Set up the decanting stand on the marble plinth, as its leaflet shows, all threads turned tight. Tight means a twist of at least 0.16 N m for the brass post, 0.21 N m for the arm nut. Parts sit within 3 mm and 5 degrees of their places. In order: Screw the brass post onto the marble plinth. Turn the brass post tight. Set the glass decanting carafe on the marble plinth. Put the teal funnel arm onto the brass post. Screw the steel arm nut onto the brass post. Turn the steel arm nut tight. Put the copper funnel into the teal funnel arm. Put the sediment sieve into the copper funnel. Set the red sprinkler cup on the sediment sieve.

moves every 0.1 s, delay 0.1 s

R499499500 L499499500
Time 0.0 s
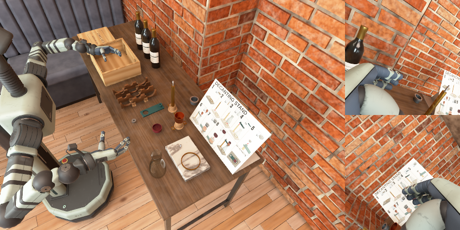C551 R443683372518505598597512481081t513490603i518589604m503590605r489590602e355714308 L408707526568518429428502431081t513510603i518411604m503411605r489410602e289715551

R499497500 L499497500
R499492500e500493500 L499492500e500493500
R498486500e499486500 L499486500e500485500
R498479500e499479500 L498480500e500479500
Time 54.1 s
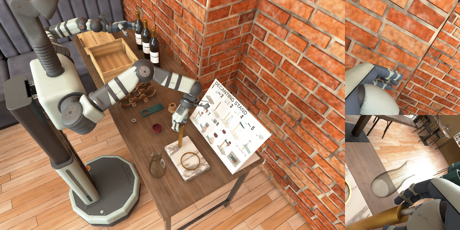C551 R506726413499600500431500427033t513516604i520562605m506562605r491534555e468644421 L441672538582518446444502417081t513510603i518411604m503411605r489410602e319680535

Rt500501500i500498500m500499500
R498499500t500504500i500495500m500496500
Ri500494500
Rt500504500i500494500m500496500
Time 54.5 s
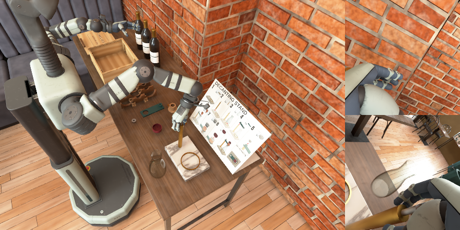C551 R506726414499600500431500427028t513518604i520559605m506559605r491534555e468644421 L441673538582518446445501417081t513510603i518411604m503411605r489410602e319680535

Rt500503500i500494500m500496500
Rt500503500i500494500m500496500
Rt500504500i500494499m500496500
Rt500499500i500496500m500496500
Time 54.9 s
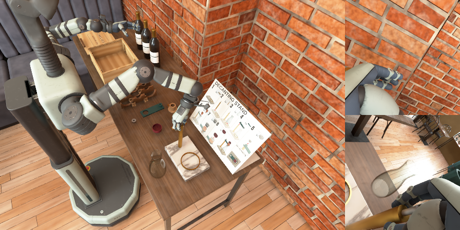C551 R506726414499600500431500427019t512521604i521552606m506554605r491534555e468644421 L441673538582518446444501417081t513510603i518411604m503411605r489410602e319680535

Ri499499499m500496500
Ri499500500m500496501
Rm500496500
Rt500502500i500499500m499500500
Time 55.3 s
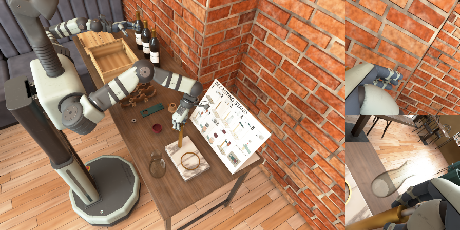C551 R506726414499600500431500428019t512520604i520552606m506550606r491534555e468644421 L441673538582518446444502417081t513510603i518411604m503411605r489410602e319680535

Rt501506499i499496499m500498498
Rt501511498i499494498m500496498r500500498
Rt501509498m500496498
R499500498500501500500t501509498i499494498m500495498r500500497
R499499498501503500500
R499500498501509500500r500500498
R499500498500516500500r500500498
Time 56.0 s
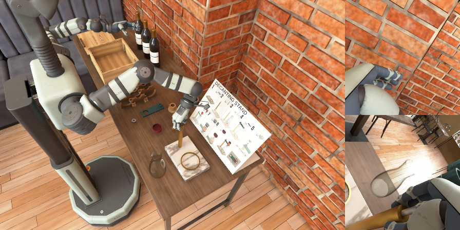C551 R506726414499600500430500429016t513522604i520551605m506550605r491534552e469644420 L441673538582518446444501417081t513510603i518411604m503411605r489410602e319680535

R500500497501531500500
R500500497501546500500t501509498r500500498
R499500497501554500500
R499500498501556500500t502511497i499494498m499495498r500501498
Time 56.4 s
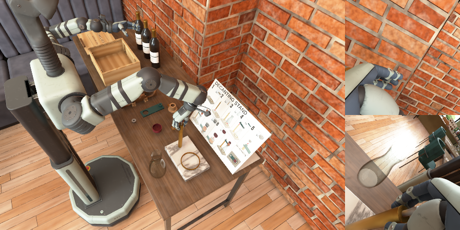C551 R506726414499600500404499473016t511522604i520550605m506550605r491534550e477641398 L441673538582518446444501417081t513510603i518411604m503411605r489410602e319680535

R500500498501556500500t504512497m499494498
R500501498501556500500t504513497i499494498
R500501497501556500500r500501499
R500501497501556499500t504513497m500493497
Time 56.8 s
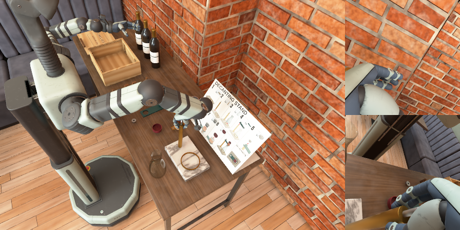C551 R506726415499600500409499541015t511522604i520550605m505550605r491535548e478637385 L441673538582518446444501417081t513510603i518411604m503411605r489410602e319680535

R500501497501556499500i499493498r500501499
R500501497501556499500
R501501496501556500500e482480474
R500501496501556500500e482482479
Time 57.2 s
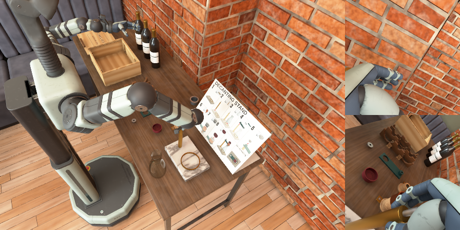C551 R506725416500600501467499594015t511523604i520550605m506550605r491536547e472628372 L441673538582518446444502417081t513510603i518411604m503411605r489410602e319680535

R500501496500556499500e483482489
R500501497500556499500
R500501497500555499500
R500500497501555499500t504512497
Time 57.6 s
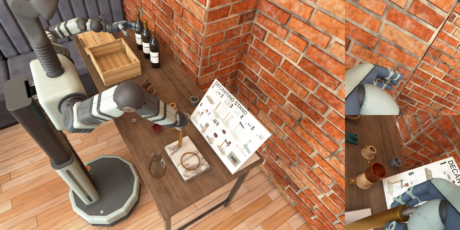C551 R506726416499600501545500589015t512523604i521551606m506550605r491536547e465620367 L441672538582518446444502417081t513510603i518411604m503411605r489410602e319680535

R499500498501552499500e493486539
R499499499500548499500
R499499499500547499500
R499499500501546499500
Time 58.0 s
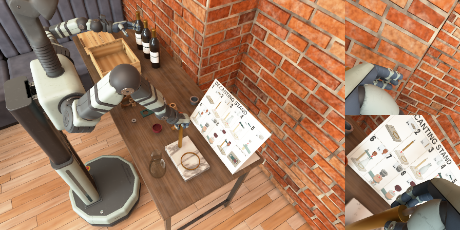C551 R506726415498600501594501535015t513523604i521551606m506550605r491536547e461615381 L441673538582518446444502417081t513510603i518411604m503411605r489410602e319680535

R498498500501547499500
R498498500501550499500
R498499500501553499500
R498499500501555499500
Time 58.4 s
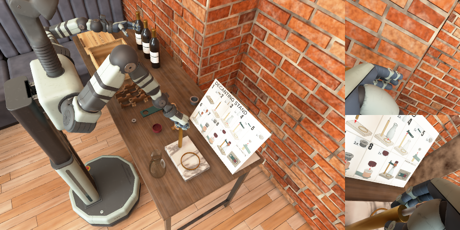C551 R506726414498600501591502458015t512523604i521551606m506550605r491536547e457617408 L441673538582518446444501417081t513510603i518411604m503411605r489410602e319680535

R498499500501555499500
R498499500501555500500
R498499500501551501500
R498499499500531501500
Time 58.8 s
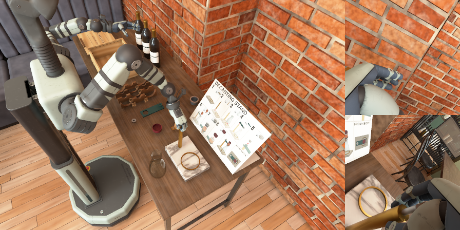C551 R506726414500600501542501409015t511523604i521551606m506551606r491536547e459624414 L441673538582518446445501417081t513510603i518411604m503411605r489410602e319680535

R498499499500512500500t507511497i498492497m499491496
hold
hold
Rt506508498i498494498m499494498
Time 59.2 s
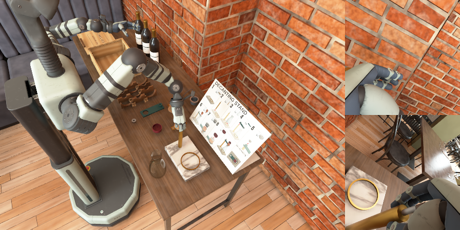C551 R506726414500600501515501401014t510524604i521551606m506551605r491536547e462628416 L441673538582518446445502417081t513510603i518411604m503411605r489410602e319680535

Rt501502500i499498500m500499500
Rt499500500i500501500m500501500
Rt500499500
Rt500499500m500501500
Rt500498500i500500499m500501500
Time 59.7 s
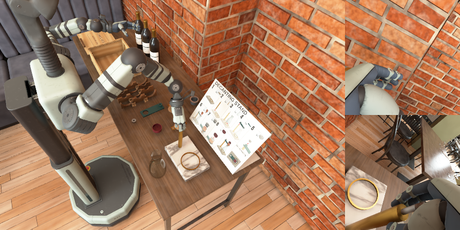C551 R506726414500600501515501401018t509523604i522554606m505553606r491536547e462628416 L441673538582518446444502417081t513510603i518411604m503411605r489410602e319680535

Rt500496500i500502500m500503500
Rt501493500i500508499m500509499r500499503
Rt502491500i500513499m500511499r500498505
Rt503491500i498512499m500511499r500498505
Ri498506500r500499505
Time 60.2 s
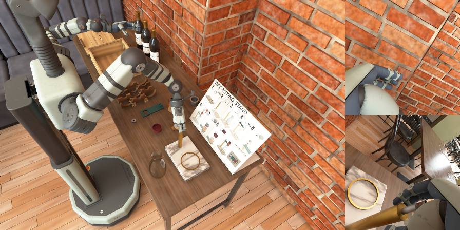C551 R506726414499600501515501401031t510516604i522561605m505560605r491535550e462628416 L441673538582518446445501417081t513510603i518411604m503411605r489410602e319680535

Rt501498500m500503500
Rr500500503
hold
R499500498500499500500
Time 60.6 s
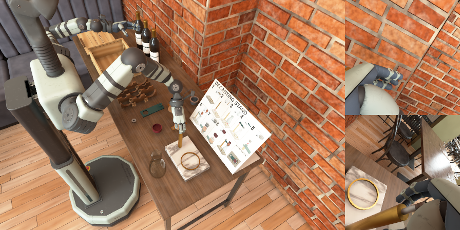C551 R506726414499600501516501401043t512512604i520567605m505567605r491534555e462628416 L441673538582518446444501417081t513510603i518411604m503411605r489410602e319680535

R499500498500495498500
R499500498501489495500
R499500497503480490500
R499500496504473487500
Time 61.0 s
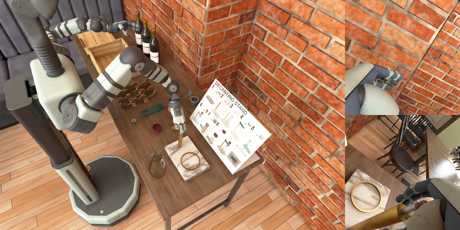C551 R506726414504600502527501404042t512512604i520567605m505567605r491534556e461626415 L441673538582518446444501417081t513510603i518411604m503411605r489410602e319680535

R498501496506467485500
R499502496508464485500
R499502496511464486500
R500502495512465488500
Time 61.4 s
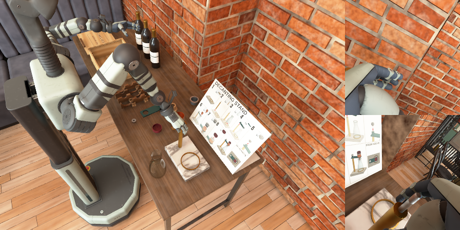C551 R506727414519596519568501427042t512512604i520567605m505567605r491534556e458619409 L441672538582518446444502417081t513510603i518411604m503411605r489410602e319680535

R501502495512469492500
R501503495510474494500e517503437
R501503494509477495500e512507437
R501502494509479496500e508514429
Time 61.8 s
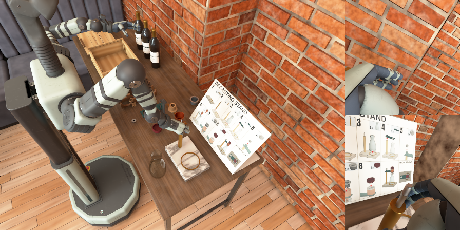C551 R506728413516588544592502462042t512512604i520567605m505567605r491534556e465618388 L441672538582518446444502417081t513510603i518411604m503411605r489410602e319680535

R501501496510480497500
R501502496510479498500
R502503496511477499500
R503503497514471500500
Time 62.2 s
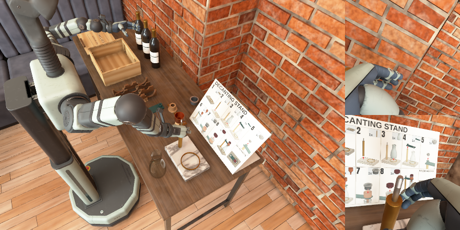C551 R506728413504580560599502490042t512512604i520567605m505567605r491534556e467626358 L441672538582518446444502417081t513510603i518411604m503411605r489410602e319680535

R503503498516466501500
R503503498517466503500
R502503498514470504500
R501502498510478504500
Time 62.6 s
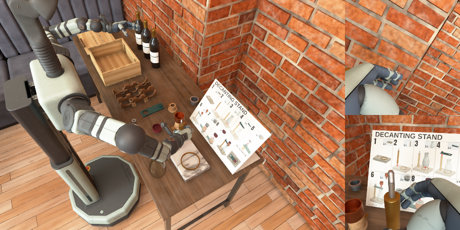C551 R506728413469562572592501539042t512512604i520567605m505567605r491534556e469644342 L441672538582518446444502417081t513510603i518411604m503411605r489410602e319680535

R500501499506486503500
R499500500503494501500
hold
R498499499500500500500
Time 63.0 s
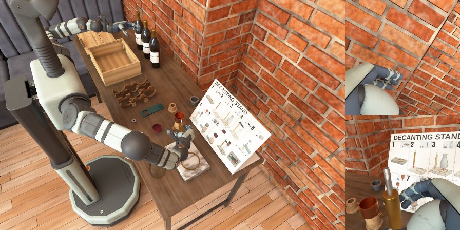C551 R506729413458557571586500551042t512512604i520567605m505567605r491534556e470649341 L441673538582518446444501417081t513510603i518411604m503411605r489410602e319680535

hold
hold
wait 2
R500499500
hold
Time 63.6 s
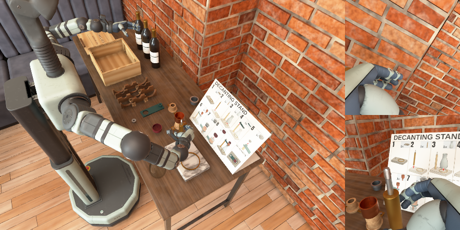C551 R506729413458557571586500551042t512512604i520567605m505567605r491534556e470649341 L441673538582518446444502417081t513510603i518411604m503411605r489410602e319680535

hold
R502500503t500501500
R504500507t500504500i500496500m500496500
Rt500505500i500495500m500495500
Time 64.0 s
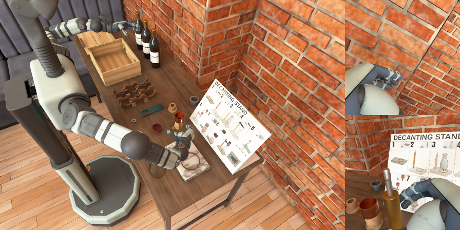C551 R507729413458557570586500551042t512512604i520567605m505567605r491534556e471649342 L441672538582518446444502417081t513510603i518411604m503411605r489410602e319680535

R500499502t500505500i500495500
Rt500504500i500495500m500495500
Rt500504500i500496500m500496500
Ri500496500m500495500
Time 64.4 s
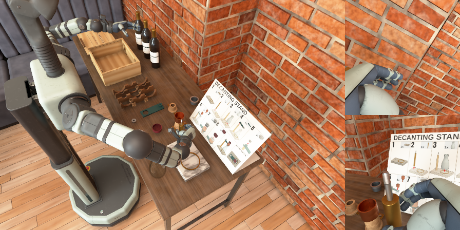C551 R508729415458557570586500551032t512517604i520561605m505561605r491534556e471649343 L441673538582518446444501417081t513510603i518411604m503411605r489410602e319680535

Rt500503500i500496500m500495500
Rt500503500i500496500m500496500
Rt500504500i500496500m500495500
Rt500499500i500496500m500495500
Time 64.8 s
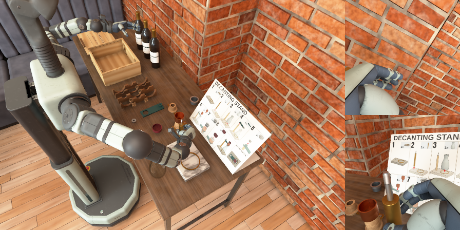C551 R508729415458557570586500551023t512520604i520556605m505555605r491534556e471649343 L441672538582518446444502417081t513510603i518411604m503411605r489410602e319680535

Ri500496500m500495500
Ri500495500m500498500
Ri500495500m500501500
Rt501508499i500497499m500497499
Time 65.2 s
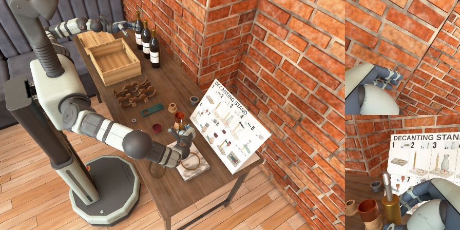C551 R508728415458557571586500551020t512519604i520552605m505551605r491534556e471649343 L441673538582518446444502417081t513510603i518411604m503411605r489410602e319680535

R498499499500501500500t502522494i498491496m499490495r500500498
R498499499500504500500t504533487i497485493m499484492
R498499498500507500500t504535484i497482492m499483491r500500497
R498500498500509500500t505535484i497481492m499482491
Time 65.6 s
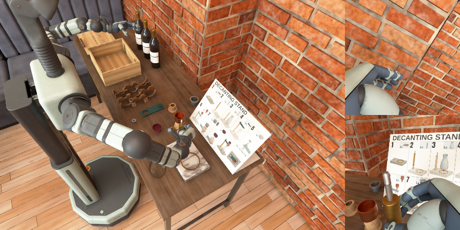C551 R508729415460557571587501549016t512522604i520550605m505550605r491534554e471649342 L441673538582518446444502417081t513510603i518411604m503411605r489410602e319680535

R498499498500510499500r500500498
R498499498500510499500r500500498
R498499499501509500500t504528488i494485493m502485492r500500498
R498499499501509500500t503525491i494486494m502487494r500500498
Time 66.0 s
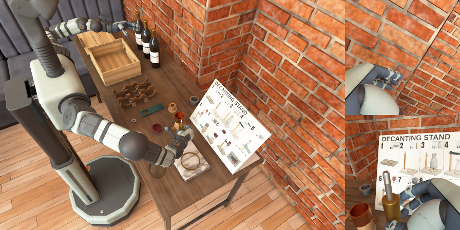C551 R508729415470558576593500536014t512523604i524550605m502550605r491534552e469647340 L441672538582518446444502417081t513510603i518411604m503411605r489410602e319680535

R498499500501510499500r500500498
R497499500500510499500t503526490i495484493m497486493r500501498
R497499500500510500500t504529488i495482492m498484492r500501498
R498500500501510500500t505527489
